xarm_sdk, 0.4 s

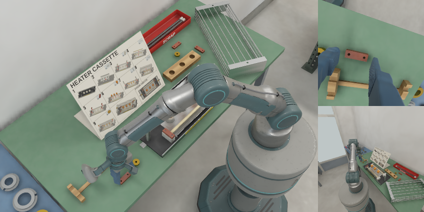R 351 576 50, 0 12 -99, 0 99 12, 64. Base. Camera -171 858 1347, 41 -41 -82, -72 -69 -2
arm.set_servo_cartesian([350.7, 575.6, 49.8, 173.3, 0.0, -179.9])
arm.set_gripper_position(603)
base.move(0.0, 0.0, 0.0)

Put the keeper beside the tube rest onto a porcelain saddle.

arm.set_servo_cartesian([351.6, 575.1, 41.9, 173.2, 0.0, -179.3])
base.move(0.0, 0.1, 0.0)
